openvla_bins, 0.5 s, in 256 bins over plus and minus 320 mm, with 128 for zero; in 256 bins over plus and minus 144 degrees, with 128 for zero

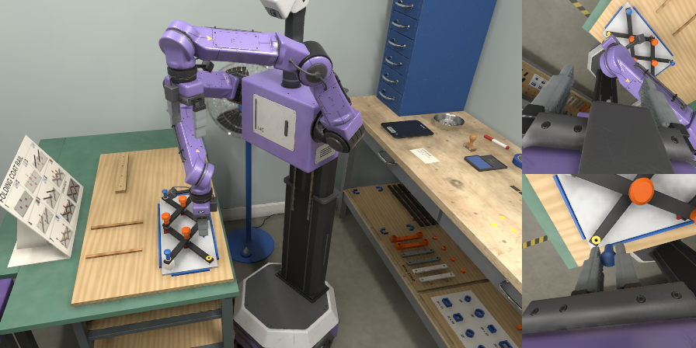R -181 173 1309, -2 83 56, -10 -56 83, 20. L -186 -123 1053, -2 84 54, -69 -40 60, 94. Base. Camera 1001, 2 -84 -54

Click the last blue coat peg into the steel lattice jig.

134 144 131 128 128 128 0 128 128 128 128 128 128 255 128 128 128
